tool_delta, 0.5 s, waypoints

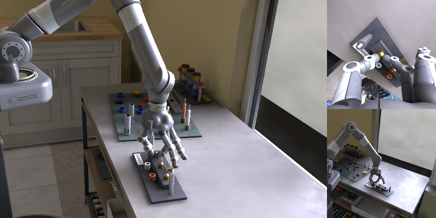R 11 700 1142, 0 100 -1, 91 0 -41, 6, tips 0 -17 175, 30 104 173, 0 12 176, -30 94 176. Base. Camera 759, 3 42 91, 100 -6 0

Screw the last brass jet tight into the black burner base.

R497500500500500501494t500516493i500504497m500476489r500500500 B500500501
